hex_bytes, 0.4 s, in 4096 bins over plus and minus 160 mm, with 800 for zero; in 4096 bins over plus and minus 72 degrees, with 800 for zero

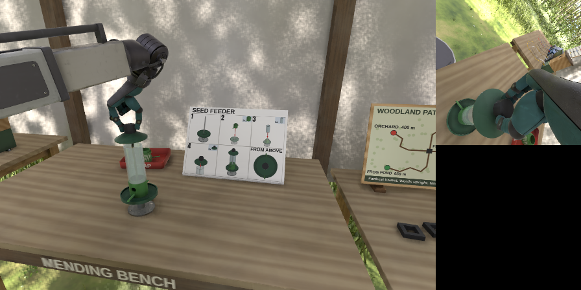R -269 216 710, 8 99 13, -100 8 0, 27, tips 15 22 122, 24 64 123, 7 63 123, -8 28 64, -17 31 57. Base. Camera 507, 0 36 93, 100 1 0

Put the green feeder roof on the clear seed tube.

8188128AF800800800DF0800800800800800800800800800800800800800800800800800800
